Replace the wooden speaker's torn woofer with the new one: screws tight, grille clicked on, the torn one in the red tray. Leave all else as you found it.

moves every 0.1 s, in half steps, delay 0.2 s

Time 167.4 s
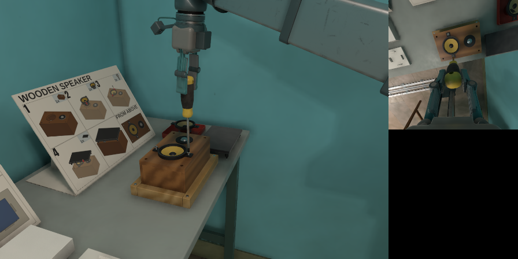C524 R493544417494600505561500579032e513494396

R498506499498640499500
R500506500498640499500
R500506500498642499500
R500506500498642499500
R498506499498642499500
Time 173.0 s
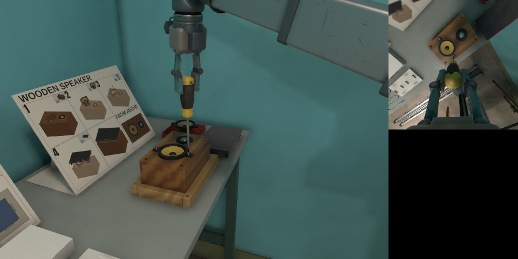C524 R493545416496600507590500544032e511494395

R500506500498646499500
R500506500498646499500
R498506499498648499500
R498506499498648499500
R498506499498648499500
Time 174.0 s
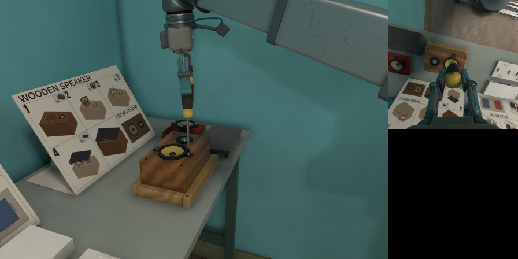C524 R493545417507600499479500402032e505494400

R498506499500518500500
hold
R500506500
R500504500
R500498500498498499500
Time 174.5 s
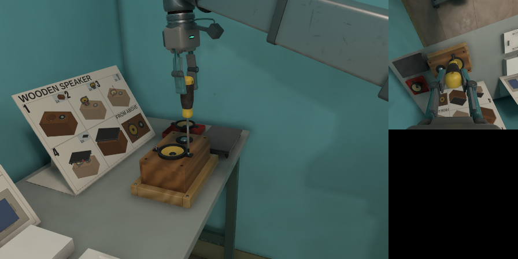C524 R493545417506600496440500420032e505494401

R500494500498486499500
R500492500500446500500
R501492498500402500500
R501496498500370500500
R500500500500358500500
R500500500500356500500
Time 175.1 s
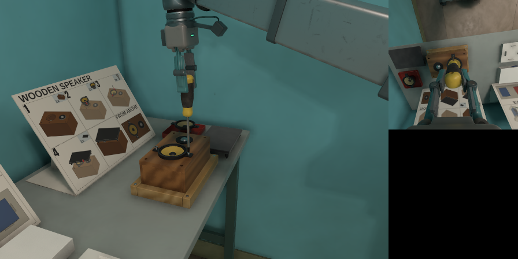C524 R493544417508600497465500406032e505493400

R501500498500356500500
R500500500500356500500
R500500500500356500500
R500500500500356500500
R501500498500356500500
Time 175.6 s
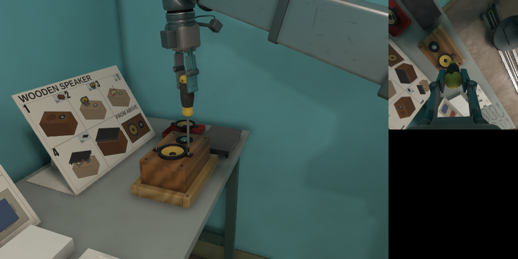C524 R493544417506600505567500426032e506493396

R500498500500356500500
R500498500500356500500
R502498501500356500500
R502500501500354500500
R502500501500354500500
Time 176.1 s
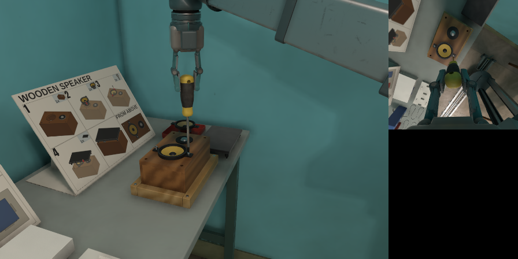C524 R493544416498600508596500527032e510493394

R500500500500356500500
R500500500500356500500
R500500500500356500500
R499500502502356501500
R500500500500356500500
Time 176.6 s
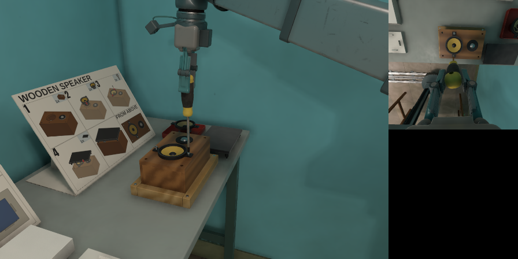C524 R493544417492600501518500598032e513493398

R500502500500354500500
R500504500500362500500
R499508502500404500500
R500510500500460500500
R500508500500536500500
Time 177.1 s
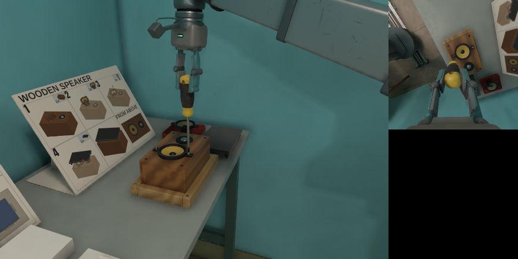C524 R493544417495600494420500560032e511494402

R500508500500594500500
R500508500500630500500
R500506500500644500500
R500506500500648500500
R500506500500648500500
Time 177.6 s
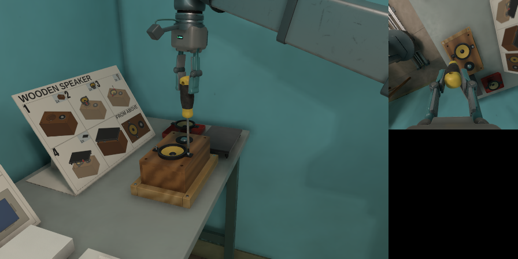C524 R493545417494600495438500578032e512494401

R500506500500648500500
R500506500500648500500
R500506500500648500500
R500506500500646500500
R498506499500646500500
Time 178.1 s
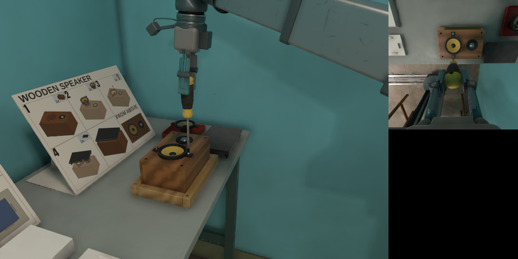C524 R493545417492600504543500590032e513494396

R498506499498648499500
R500506500498648499500
R500506500498648499500
R500506500500648500500
R500506500500648500500
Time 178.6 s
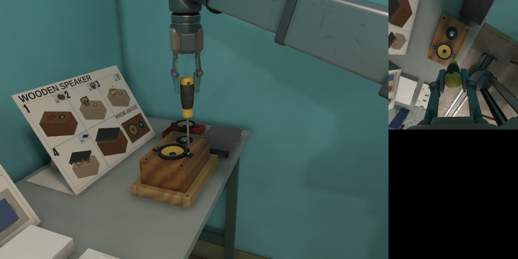C524 R493545417500600508600500501032e509494394

R500506500498648499500
R500506500498648499500
R500506500498648499500
R498506499500646500500
R498506499500646500500
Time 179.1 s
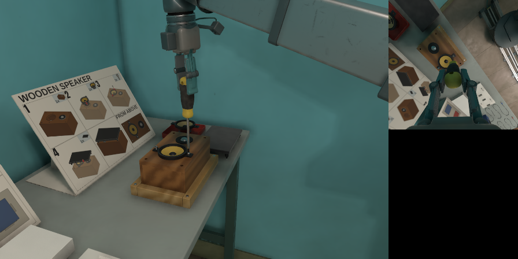C524 R493545417507600503544500410032e505494397

R498506499500640500500
R500506500500598500500
R500506500500550500500
hold
hold
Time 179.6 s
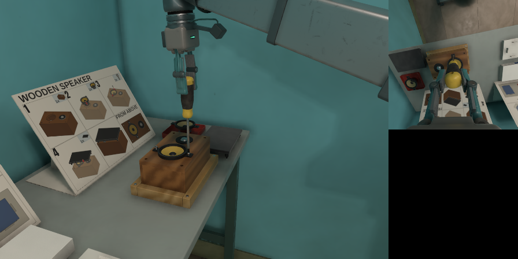C524 R493545417507600496451500413032e505494401

hold
R499498502498498499500
R499494502498486499500
R500492500500446500500
R501492498500400500500
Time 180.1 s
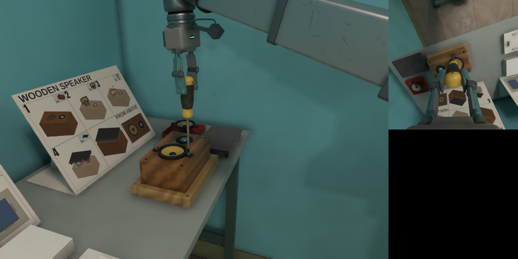C524 R493545417507600495441500419032e505494401

R501496498500370500500
R500500500500360500500
R500500500500356500500
R501500498500356500500
R499500498500356500500
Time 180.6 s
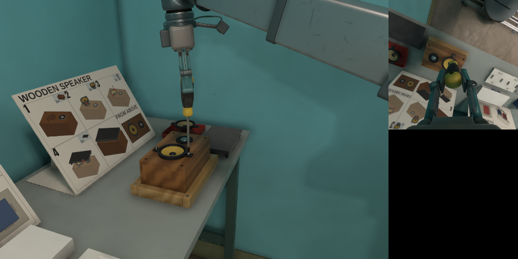C524 R493544417508600501519500402032e505493399

R501500498500356500500
R500500500500356500500
R502498501500356500500
R500498500500356500500
R500500500500356500500
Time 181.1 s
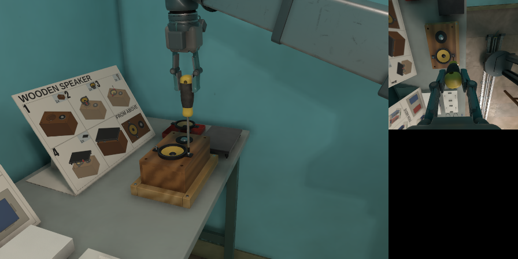C524 R493544417502600508596500473032e507494395

R500500500500356500500
R502500501500356500500
R502498501500356500500
R500498500500356500500
R500500500500356500500
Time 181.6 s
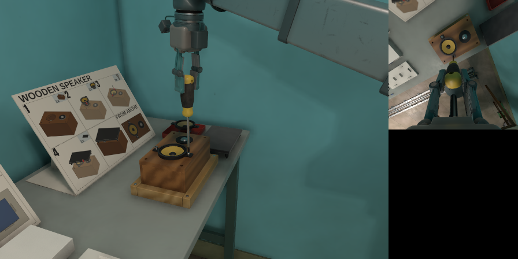C524 R493544417494600505567500574032e512494395

R500500500500356500500
R499500502500356500500
R499500502500356500500
R499502502500356500500
R500504500500364500500
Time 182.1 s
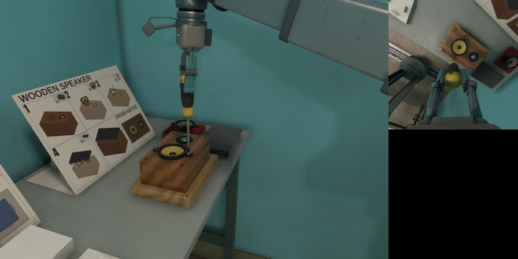C524 R493544417493600497463500593032e513493400

R500508500500404500500
R500510500500460500500
R502508501500534500500
R502508501500594500500
R500508500500630500500
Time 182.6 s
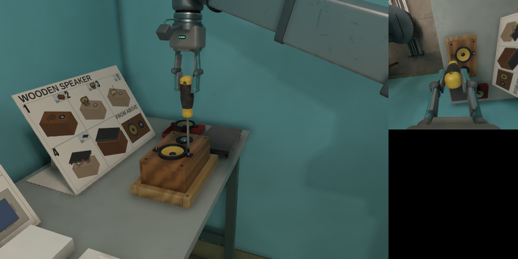C524 R493545417496600493411500545032e510494403

R501506498500644500500
R501506498500646500500
R500506500500648500500
R500506500500648500500
R500506500500648500500
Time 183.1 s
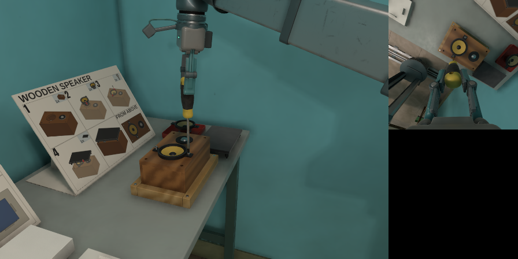C524 R493545417492600499489500599032e513494399

R498506499500648500500
R498506499501648498500
R498506501499648498500
R499506502498648499500
R502506501500648500500
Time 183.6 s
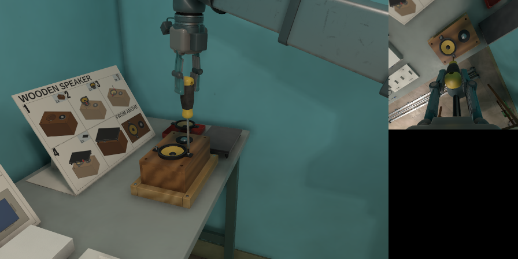C524 R493545416496600507585500553032e512495395

R500506500500646500500
R500506500501646498500
R500506500498648499500
R500506500500648500500
R500506500500648500500
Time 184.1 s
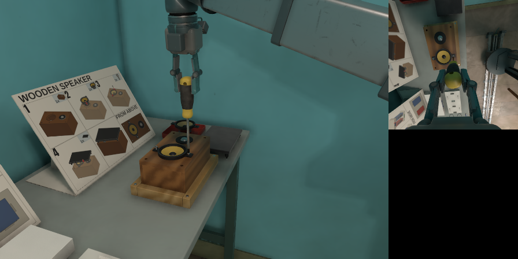C524 R493545417503600507591500458032e507495395

R500506500498648499500
R500506500498648499500
R500506500498648499500
R498506499500638500500
R498506499500598500500
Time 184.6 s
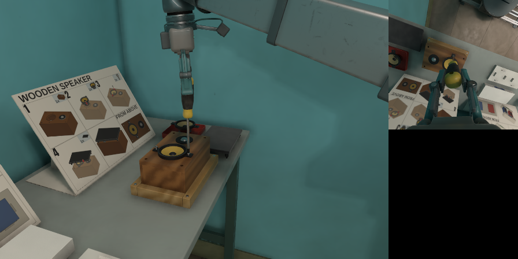C524 R493545417508600499490500401032e505494399

hold
R500506500498518499500
hold
hold
R500498500500498500500
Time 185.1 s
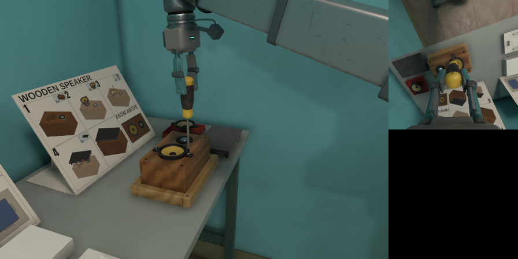C524 R493545417506600495440500420032e505494402

R500492500500488500500
R500492500500446500500
R500494500500402500500
R501498498500370500500
R499500498500358500500
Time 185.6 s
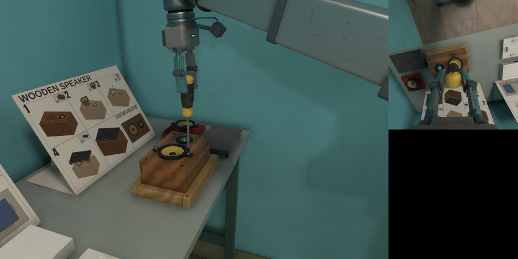C524 R493544417507600496456500410032e505494401

R501498498500356500500
R500498500500356500500
R500500500500356500500
R500500500500356500500
R500500500500356500500
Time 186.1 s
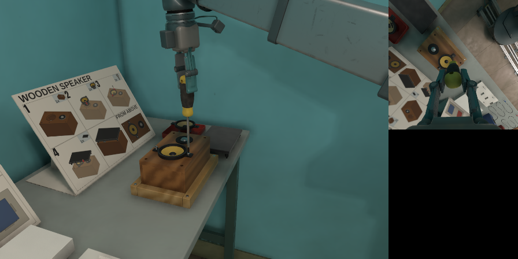C524 R493544417506600505558500419032e505493397

R500500500500356500500
R500500500500354500500
R501500498500354500500
R502498501500356500500
R502498501500356500500
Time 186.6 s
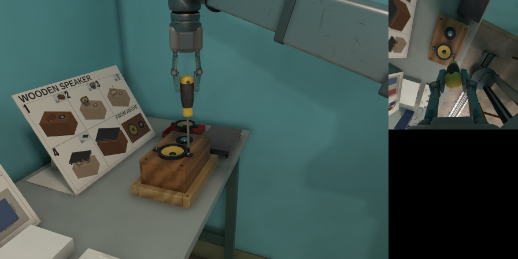C524 R493544417499600508599500517032e509494394

R502500501500356500500
R500500500500356500500
R500500500502356501500
R500500500500356500500
R500500500500354500500
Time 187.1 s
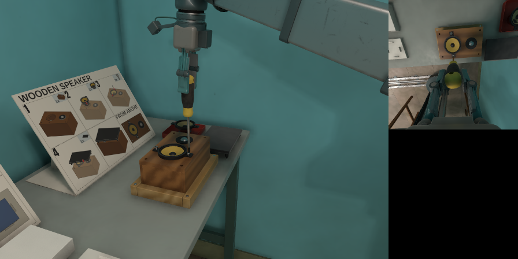C524 R493544417492600502529500596032e513494397

R499500502500354500500
R499502502500356500500
R499504502500364500500
R500508500500404500500
R500510500500460500500
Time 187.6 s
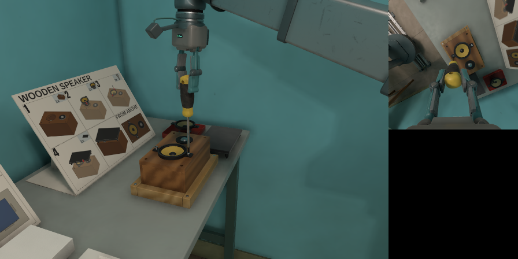C524 R493544417494600494427500568032e512494401

R502508501500534500500
R500508500500594500500
R500508500500630500500
R501506498500644500500
R501506498500648500500
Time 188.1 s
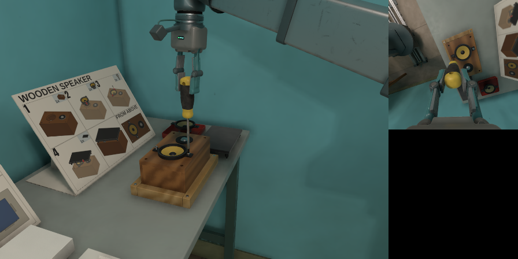C524 R493545417494600494430500571032e511494402

R500506500500648500500
R500506500500648500500
R500506500500648500500
R500506500500648500500
R500506500500648500500
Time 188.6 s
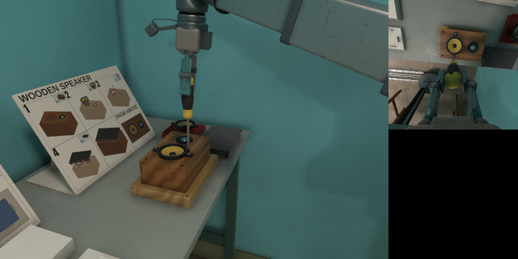C524 R493545417492600502522500598032e513495397

R498506499501648498500
R498506501499648498500
R499506502498646499500
R500506500500646500500
R500506500500648500500
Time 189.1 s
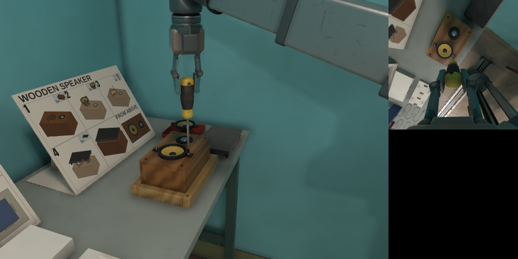C524 R493545417499600508599500511032e510495394

R500506500501648498500
R500506500498648499500
R500506500500648500500
R500506500500648500500
R500506500500648500500
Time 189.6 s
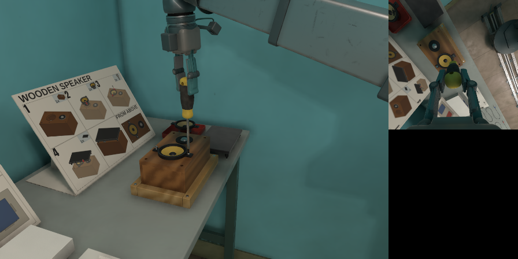C524 R493545417506600505563500422032e506495396

R500506500498646499500
R499506502498638499500
R500506500500598500500
R500506500500552500500
hold
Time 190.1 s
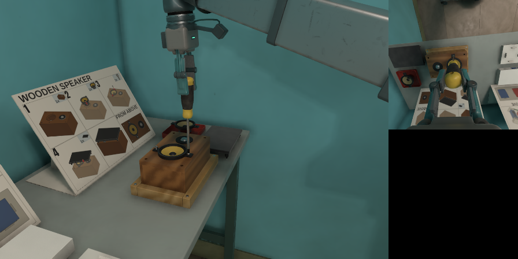C524 R493545417507600496451500413032e505494401

hold
hold
R498498499500498500500
R498492499500488500500
R500492500500446500500
R500494500500402500500
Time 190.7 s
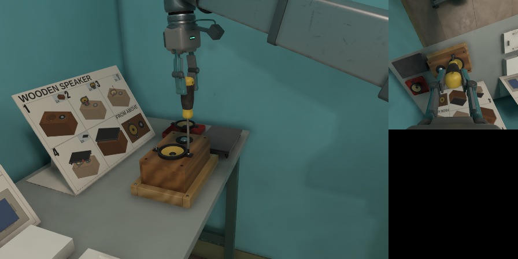C524 R493545417506600495440500420032e505494402

R500498500500370500500
R500500500500358500500
R501498498500356500500
R501498498500356500500
R501500498500356500500
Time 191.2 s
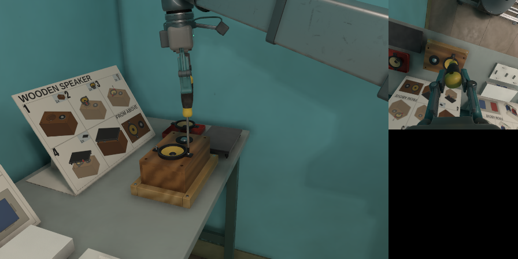C524 R493544417508600500507500400032e505494399

R500500500500356500500
R500500500500356500500
R500500500500356500500
R500500500500354500500
R500500500500354500500
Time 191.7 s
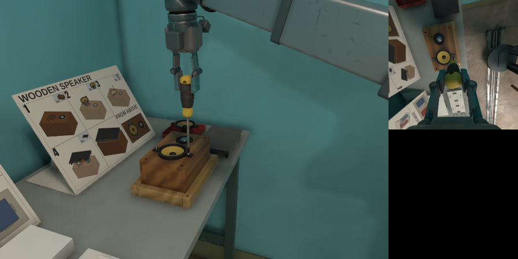C524 R493544417503600507592500462032e507494395

R502498501502356501500
R502498501502356501500
R502500501500356500500
R500500500500356500500
R500500500500356500500
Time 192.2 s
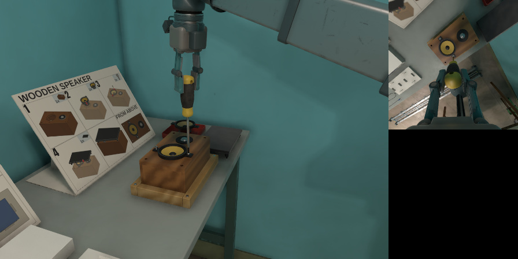C524 R493544417494600506575500566032e512494395

R500500500500354500500
R500500500500354500500
R500500500500356500500
R500502500500356500500
R499504502500364500500
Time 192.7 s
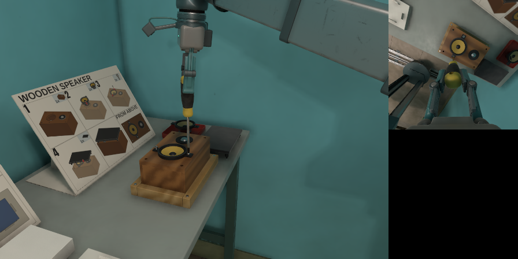C524 R493544417492600498474500596032e513494400

R499508502500404500500
R500510500500460500500
R502508499502534501500
R501508498500594500500
R500506500500630500500
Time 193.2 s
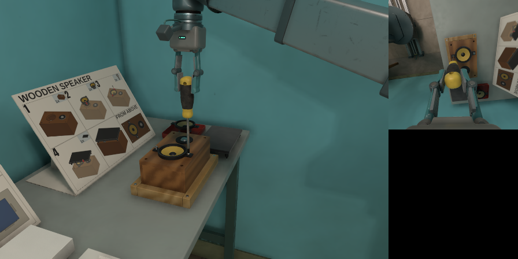C524 R493545417496600492410500544032e511494403

R500506500500644500500
R500506500500648500500
R500506500500648500500
R500506500500648500500
R500506500500648500500
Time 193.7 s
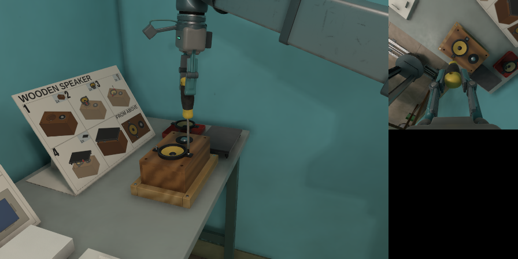C524 R493545417492600499478500597032e513495399

R500506500500648500500
R499506502500648500500
R498506501501648498500
R498506501499648498500
R500506500500648500500
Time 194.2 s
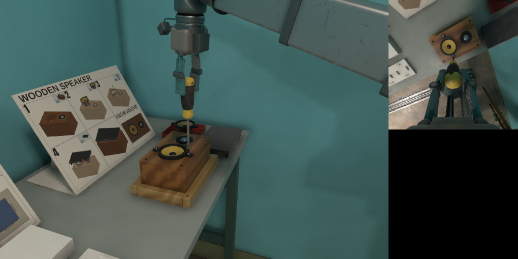C524 R493545416494600507578500563032e512495395

R502506501500648500500
R500506500500646500500
R499506502501646498500
R500506500501648498500
R500506500500648500500
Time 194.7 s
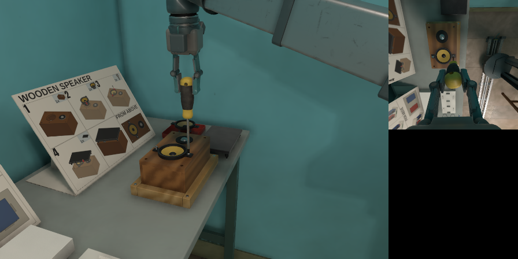C524 R493545417503600507590500457032e507495395

R500506500500648500500
R500506500500648500500
R500506500498648499500
R500506500500640500500
R500506500500598500500
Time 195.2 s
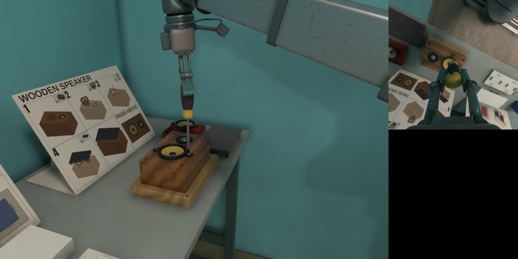C524 R493545417508600500501500400032e505495399

hold
hold
hold
hold
R499498502498498499500
